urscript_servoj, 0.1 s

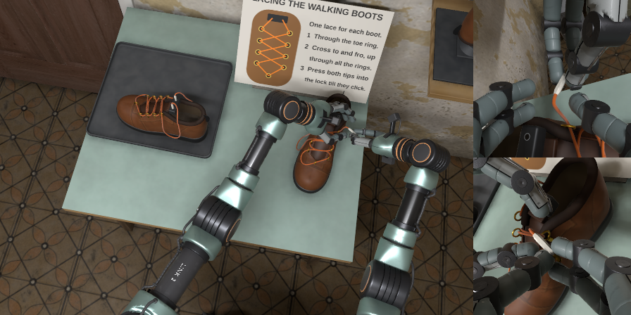R joints 75 -1 37 42 -90 69, 759 -64 920, 27 69 -67, 59 -67 -44, 0, tips 0 -7 145, 12 8 147, -12 4 145. L joints 75 -10 37 38 -79 5, 771 -28 929, 36 -70 -61, -89 -6 -45, 28, tips 0 23 146, 12 -22 147, -12 -22 147. Torso joints 490. Base. Camera 133 41 2144, 34 13 -93, 38 -93 1
servoj([1.3149, -0.0223, 0.6512, 0.7415, -1.5634, 1.1956]) # right
rq_move(255) # right
set_thumb([0.000, -0.007, 0.145]) # right
set_index([0.012, 0.008, 0.147]) # right
set_middle([-0.012, 0.004, 0.145]) # right
servoj([1.3074, -0.1702, 0.6406, 0.6700, -1.3703, 0.0809]) # left
rq_move(197) # left
set_thumb([0.000, 0.023, 0.146]) # left
set_index([0.012, -0.022, 0.147]) # left
set_middle([-0.012, -0.022, 0.147]) # left
set_torso([0.490])
set_base([0.000, 0.000, 0.0000])

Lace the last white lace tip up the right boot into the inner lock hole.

set_thumb([0.000, 0.000, 0.142]) # right
set_index([0.012, -0.001, 0.143]) # right
set_middle([-0.012, 0.003, 0.144]) # right
servoj([1.3114, -0.1650, 0.6295, 0.6906, -1.3746, 0.0736]) # left
rq_move(211) # left
set_thumb([0.000, 0.019, 0.145]) # left
set_index([0.012, -0.017, 0.146]) # left
set_middle([-0.012, -0.018, 0.146]) # left
set_base([0.000, 0.000, -0.0001])
